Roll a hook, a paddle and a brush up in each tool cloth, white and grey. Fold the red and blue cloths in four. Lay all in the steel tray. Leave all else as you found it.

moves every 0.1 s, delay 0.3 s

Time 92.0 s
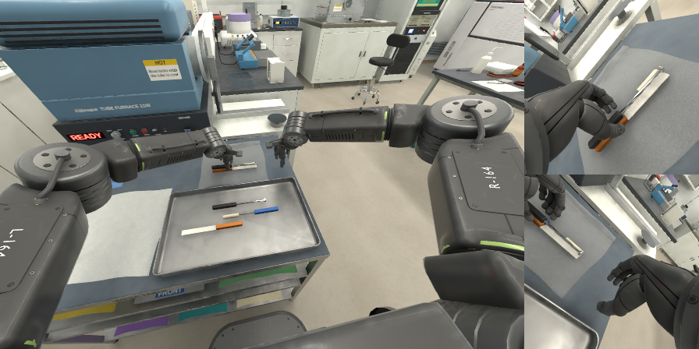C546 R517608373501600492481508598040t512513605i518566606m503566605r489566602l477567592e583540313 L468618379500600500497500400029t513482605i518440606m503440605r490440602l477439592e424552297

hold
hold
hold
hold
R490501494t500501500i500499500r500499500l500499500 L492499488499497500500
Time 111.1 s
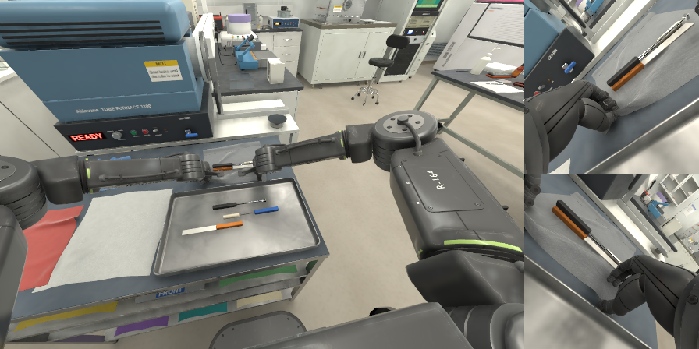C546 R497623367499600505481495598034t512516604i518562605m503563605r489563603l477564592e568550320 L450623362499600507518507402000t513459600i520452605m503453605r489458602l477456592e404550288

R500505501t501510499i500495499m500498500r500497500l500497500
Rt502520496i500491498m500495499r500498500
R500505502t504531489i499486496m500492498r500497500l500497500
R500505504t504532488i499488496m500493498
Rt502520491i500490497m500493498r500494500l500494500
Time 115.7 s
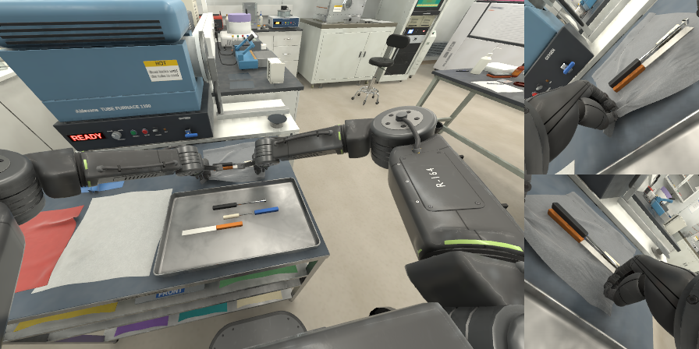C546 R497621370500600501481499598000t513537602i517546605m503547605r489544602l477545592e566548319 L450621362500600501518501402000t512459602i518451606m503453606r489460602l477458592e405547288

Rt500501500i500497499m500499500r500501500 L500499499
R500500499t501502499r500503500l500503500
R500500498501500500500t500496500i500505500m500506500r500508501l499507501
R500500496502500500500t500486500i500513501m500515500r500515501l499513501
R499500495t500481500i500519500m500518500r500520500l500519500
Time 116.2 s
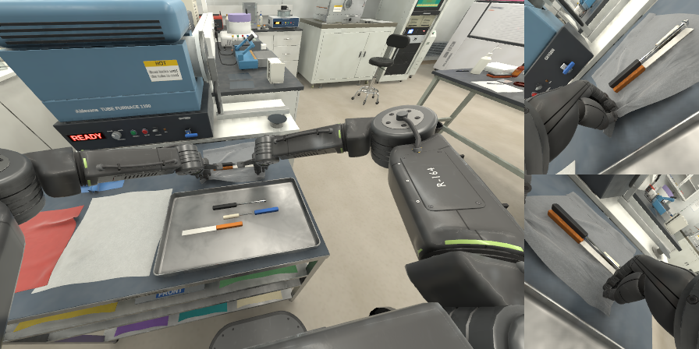C546 R497620370500600500481500598000t512535605i518544606m503543605r489541602l476543592e566547319 L450620362500600500518500402000t512459602i518451606m503453606r489460602l477458592e405547288

R499500495502500500500t500484500
R499500495t500491500i500508499
R500500495502500500500l501504499
R500500495
R500500494502500501500
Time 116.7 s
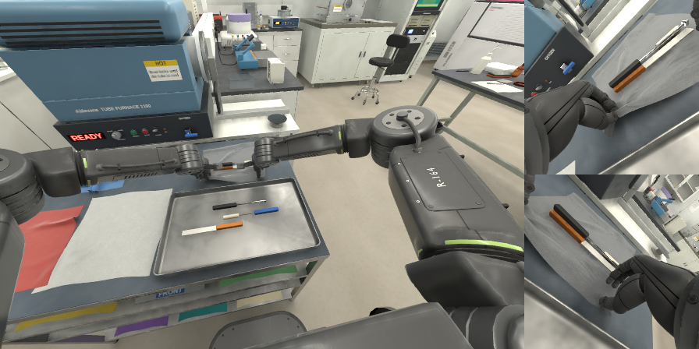C546 R496621369500600501481499598030t512519604i518561606m503561605r489561603l476562592e566547319 L450620362500600500518500402000t512459602i518451606m503453606r489460602l477458592e405547288

R500500494502500501500
R500500495502500501500
R499500495502500500500
R499500495502500500500
R499500495502500500500
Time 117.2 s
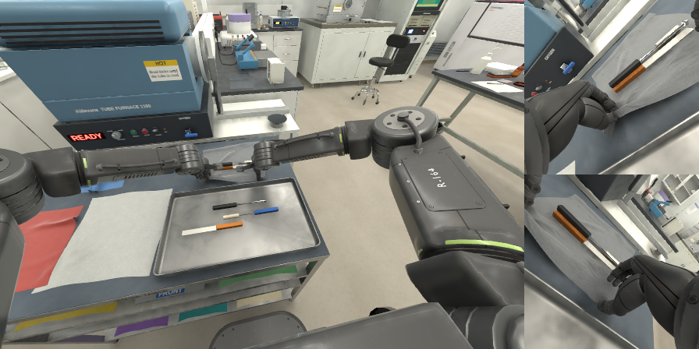C546 R496621368499600504481496598036t512515605i518564605m503563605r489564602l477566591e567548319 L450620362500600500518500402000t512459602i518451606m503453606r489460602l477458592e405547288

R500500495
R500502496
R500504497
R500506498
R500507499
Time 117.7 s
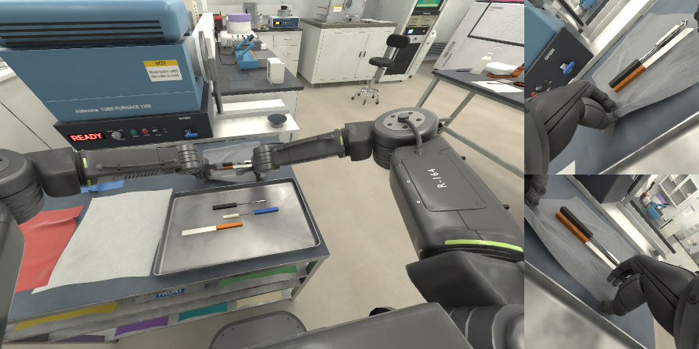C546 R496621366499600506481494598036t512515605i518564605m503563605r489564602l477566591e568548319 L450620362500600500518500402000t512459602i518451606m503453606r489460602l477458592e405547288

R500508499
R501507499
hold
Rt501498500
R501506499501500500500t501497500
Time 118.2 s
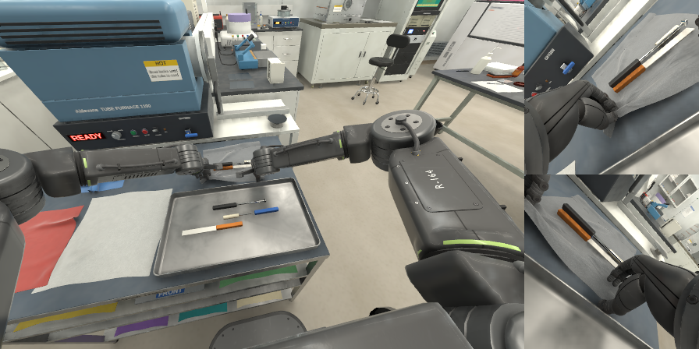C546 R496623366499600506481493598035t512516604i518564605m503563605r489564602l477566591e567550319 L450620362500600500518500402000t512459602i518451606m503453606r489460602l477458592e405547288

hold
hold
R501505499t501496501
hold
Rt501497501i500499500m500499500r500499500l500499500
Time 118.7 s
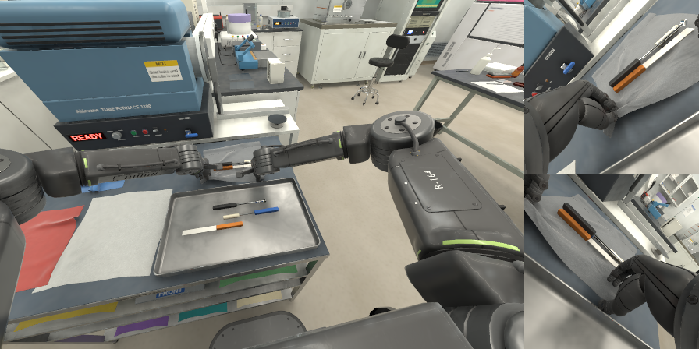C546 R496623366499600506481494598034t512517604i518564605m503563605r489564602l477566591e567550320 L450620362500600500518500402000t512459602i518451606m503453606r489460602l477458592e405547288

R500505500t501501500i500498500
R500505501t501507499i500496499m500497499r500498500l500497500
R500505502t501513498i500493499m500496499
Rt502519496i500491499m500495499r500497500l500497500
R500505504i500493499
Rt502518495i500494499m500495499r500497500l500498500
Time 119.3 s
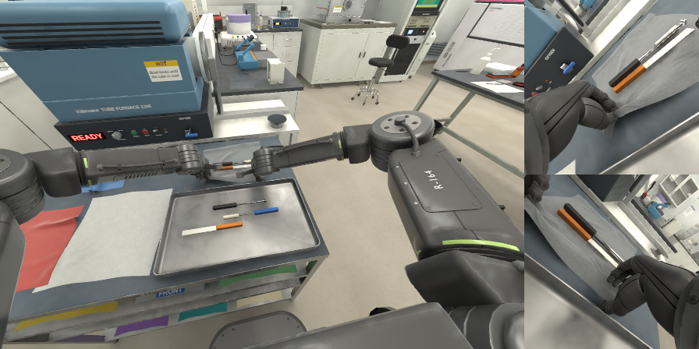C546 R495623366499600506481494598031t512517604i518561605m503561605r489562602l477564591e567550320 L450620362500600500518500402000t512459602i518451606m503453606r489460602l477458592e405547288

R500503504t500492503i500505502m500501501r500496500l500496500
R500502502t499488504i500506502m500502502r500498500l500499500e495499501
R500502502t499486504i500508502l500499500
Rt499489503i500504501r500499500l500499500
R500503502t499490503i500503501m500501501l500499500
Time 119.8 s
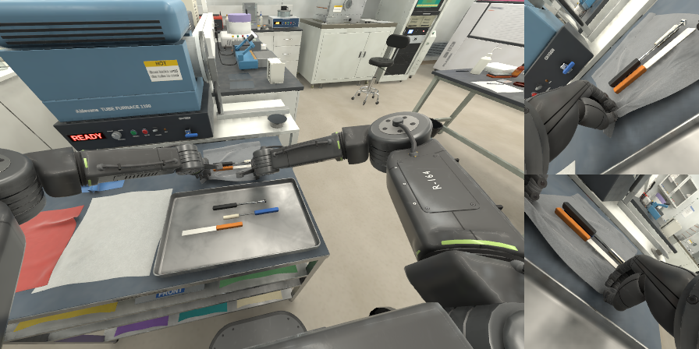C546 R495624367499600507481493598007t514533601i518550603m503555603r489558602l477560591e567550320 L450620362500600500518500402000t512459602i518451606m503453606r489460602l477458592e405547288

Rt499497501i500498500m500499500r500494500l500494500
R500503501t500503500i500495499m500498499
Rt500506499i500493499m500497499
Rt499494502i500501500m500500501r500501500l501500500
Rt499492502m500501501r500504500l500504500
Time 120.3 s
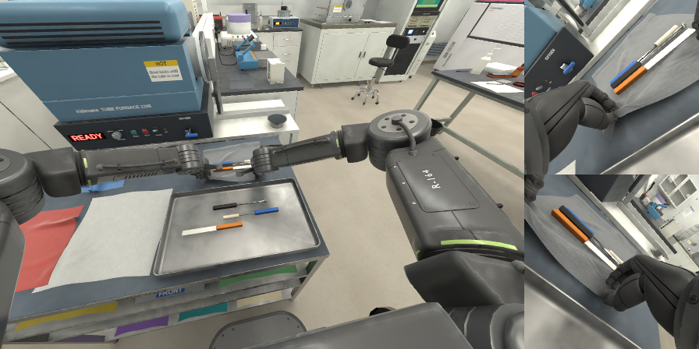C546 R495623368499600507481493598015t513529603i518556605m503556605r489554603l476556592e566549320 L450620362500600500518500402000t512459602i518451606m503453606r489460602l477458592e405547288

Rt499491502l500504500
R501504500t499490502
Rt499493502m500499500r500500499l500499500
Rt500498501i500499500r500496500l500495500
R501504500t500504499i500497499m500497499r500495500l500495500
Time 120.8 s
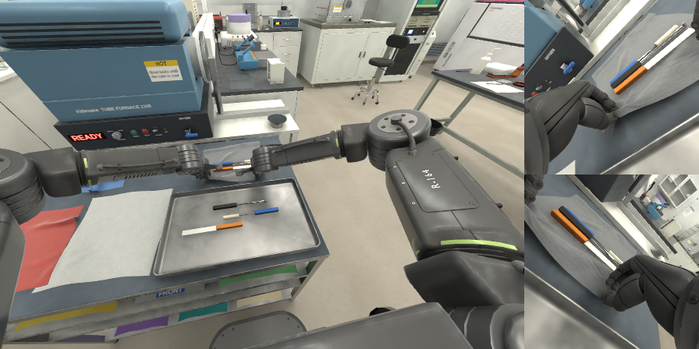C546 R495623369499600507481493598015t513528603i518556605m503555605r489555602l477557592e566549320 L450620362500600500518500402000t512459602i518451606m503453606r489460602l477458592e405547288

R501504501t501510497i500493498m500496498l500496500
R501504502t501515495i500491498m500495498
R501503503t501514495i500494498r500499500
R501502503t501513495i500494498m500496499r500498500l500498500
hold
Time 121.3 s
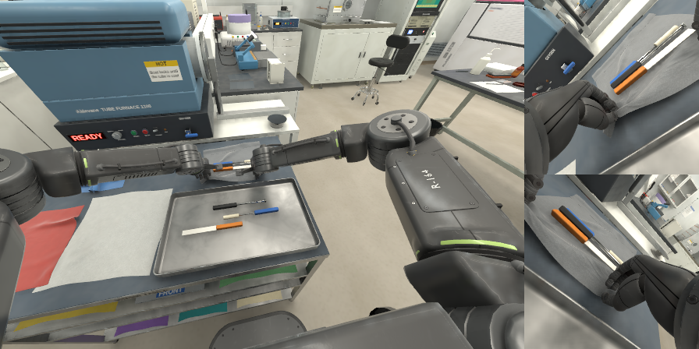C546 R495623369499600507481493598011t513529603i518553604m503553604r489551602l477553592e566550320 L450620362500600500518500402000t512459602i518451606m503453606r489460602l477458592e405547288

R502501502
Rt502511496i499494499m500498500r500498500l500499500
Rt502511495l500499500
R501501502t502512495i499493498m501497499r500498500l500498500
Ri499492498m501496499r500498500
Rl501498500
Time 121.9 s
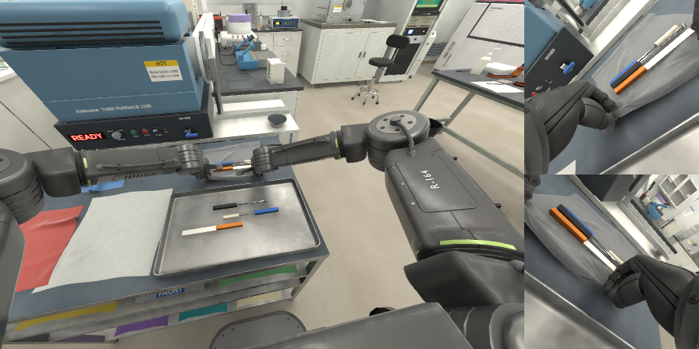C546 R495624370499600507481493598000t513537601i518549603m503548603r489548602l476550592e566550320 L450620362500600500518500402000t512459602i518451606m503453606r489460602l477458592e405547288

Rm500496499
Rt502513494i500492497r500499500
Rm500496499l500499500
hold
hold
Rt501514494
hold
Ri499491497r500499500
Rm500496498l500499500
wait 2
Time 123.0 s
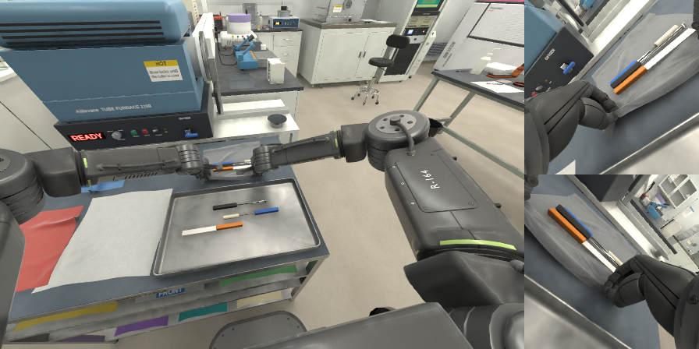C546 R495624370499600507481493598000t513537602i517548604m504547604r489545602l477546592e565550320 L450620362500600500518500402000t512459602i518451606m503453606r489460602l477458592e405547288

R502498502498500500500t502513495i500492497
R502495503496501499500t501510496i500493498m500497499
R502491504495501499500t501508497i500494498
R501489504494500499500t500506498r500499500l500499500 L500499500
R500487504495500499500t500505498i500495498m500499500 L499496502499500500500
R500488506496500499500 L499493504498500500500
R499488507496500499500t500504499 L499491507497500500500
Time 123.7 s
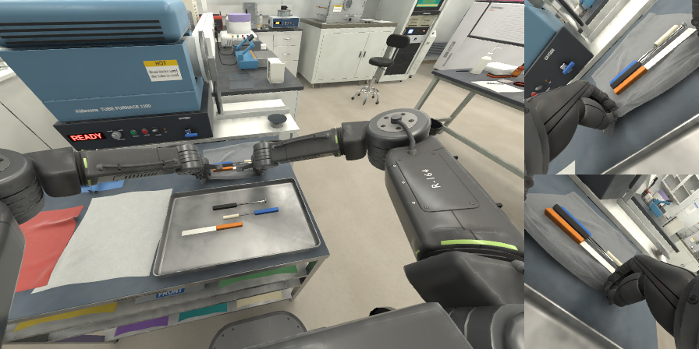C546 R496623370499600504482496598000t513538602i518548605m503546604r489544602l477546592e565549320 L450620362500600500518500402000t512459602i518451606m503453606r489460602l477458592e405547288

R499489508i499496499 L499491508497500500500
R498490508497500500500t500503499 L499491508497500500500
R498490508497500500500 L499490508497500499500
R498492509497500500500 L498491510497500499500
R498493511497500499500 L497493512497500499500
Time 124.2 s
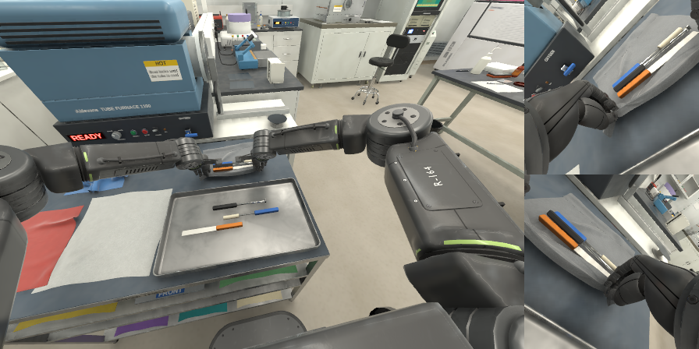C546 R495619373501600498481502598000t513538602i518548605m503546604r489543602l477545592e564547320 L449618364500600498518498402000t512459602i518451606m503453606r489460602l477458592e406546288

R498495513497500499500 L497495513497500499500
R497496513497500499500 L498496514497500500500
R497496514497500500500e485502502 L498496514497500500500
R497496514497500500500 L498496513497500500500
R498498514497500500500 L498498513497500499500
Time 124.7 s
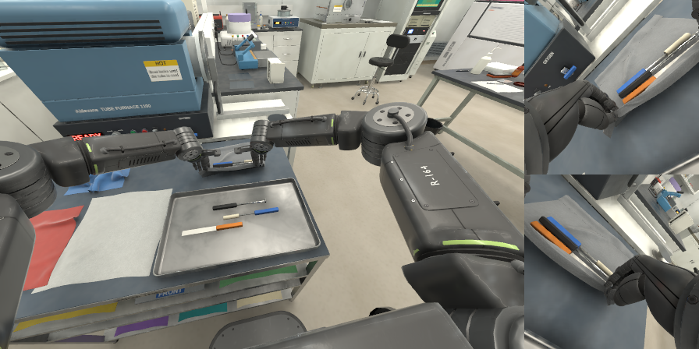C546 R495616377501600493482507598000t513537602i517548605m503546604r489543602l477545592e561546320 L448615369502600493518493402000t512459602i518451606m503453606r489460602l477458592e409546290

R498500513497500499500 L497500513497500499500
R498502513497500499500 L497502513
R497502513497500499500 L497502513497500500500
R498502513 L497502513
R498502512498500500500 L498502512497500500500
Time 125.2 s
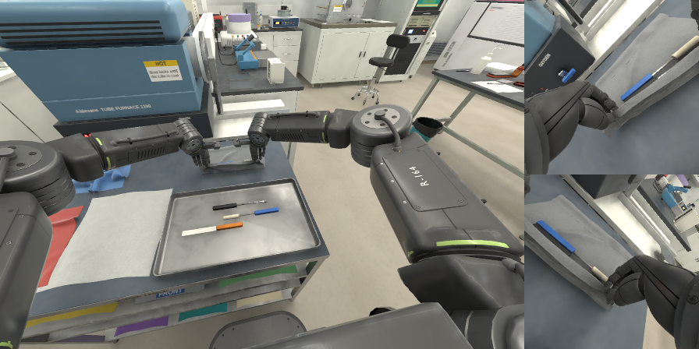C546 R494615383502599489482511598000t513537602i517548605m503546604r489543602l477545592e557547321 L447615374502599489518488402000t512459602i518451606m503453606r489460602l477458592e413547292

R499502508 L498502508
R499501504499500500500 L500501504
hold
hold
hold
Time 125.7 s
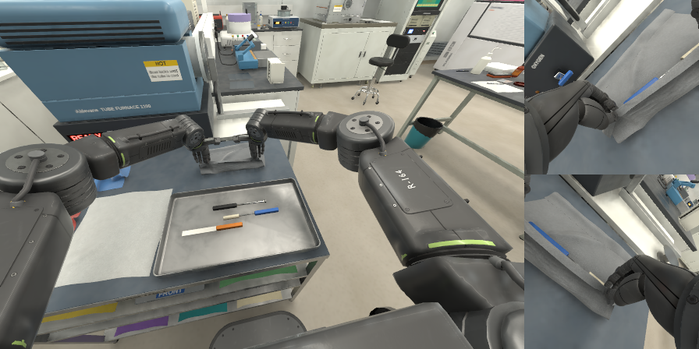C546 R493616387503599485482515597000t513537602i517548605m503546604r489543602l477545592e551551321 L447616378503599485518485403000t512459602i518451606m503453606r489460602l477458592e418551295

hold
R500501501 L499501502
R499502504499500500500 L499502505
R498503507 L499503507499500499500
R498504509 L498504508
R499504509 L498504509
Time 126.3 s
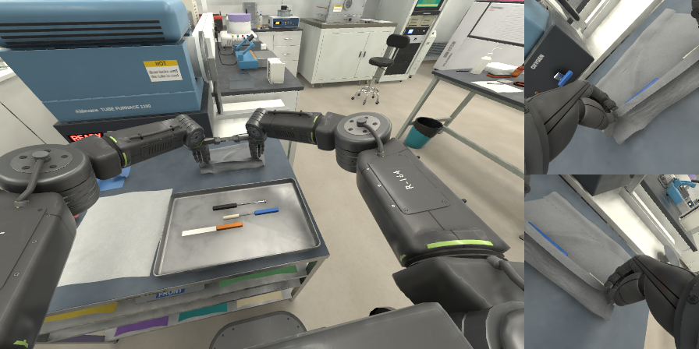C546 R493617388503599485482515597000t513537602i517548605m503546604r489543602l477545592e550551321 L446616379502599485518485403000t512459602i518451606m503453606r489460602l477458592e419551295

R499504509 L498504510
R498504509499500500500 L498503510
R499504509 L498504509
R499503506
L500501502500500500500
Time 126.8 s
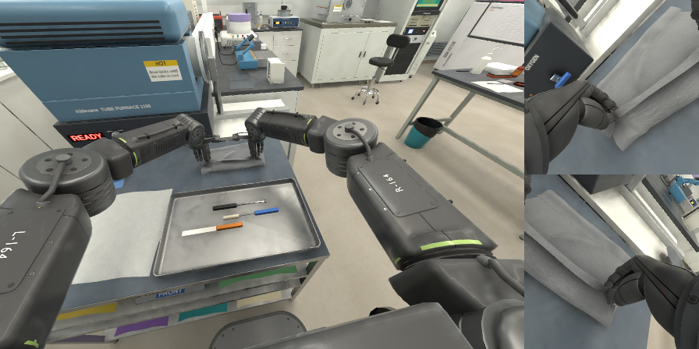C546 R492618392503599484482516597000t513537602i517548605m503546604r489543602l477545592e545554321 L446618383504599484518483403000t512459602i518451606m503453606r489460602l477458592e424554297

hold
hold
L500499498
hold
hold
